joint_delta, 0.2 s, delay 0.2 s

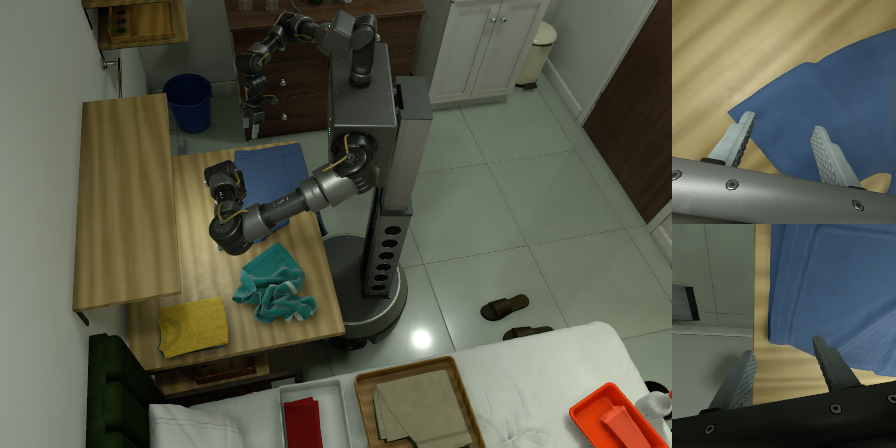R joints 53 56 -74 116 -70 -26 108, 424 -311 881, 15 16 -98, -52 85 6, 61. L joints 68 22 -91 105 -72 -32 127, 475 87 889, 20 -19 -96, -63 -78 2, 61. Torso joints 837. Base. Camera 203 1193 2429, -6 -56 -82, -100 3 5

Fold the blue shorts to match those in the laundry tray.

R498504501501503500497500 L500497500498499500502500 B505500562
